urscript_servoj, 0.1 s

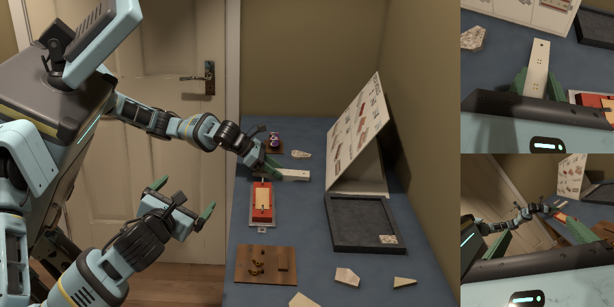R joints 43 49 3 119 -58 61 -25, 455 -222 1088, 27 96 -7, 90 -28 -34, 110. L joints 65 38 -41 99 -160 60 39, 672 258 874, 82 -6 -58, -8 -100 -1, 40. Torso joints 404. Base. Camera 613 -1084 1662, -7 88 -48, 100 8 0
servoj([0.7500, 0.8579, 0.0528, 2.0782, -1.0209, 1.0674, -0.4424]) # right
rq_move(0) # right
servoj([1.1410, 0.6638, -0.7184, 1.7321, -2.7953, 1.0425, 0.6887]) # left
rq_move(163) # left
set_torso([0.404])
set_base([0.000, 0.000, 0.0000])

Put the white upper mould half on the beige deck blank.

servoj([0.7485, 0.8581, 0.0542, 2.0788, -1.0203, 1.0676, -0.4428]) # right
servoj([1.1754, 0.6716, -0.7063, 1.7632, -2.7607, 1.0961, 0.6768]) # left
rq_move(177) # left
set_base([0.000, 0.000, -0.0003])
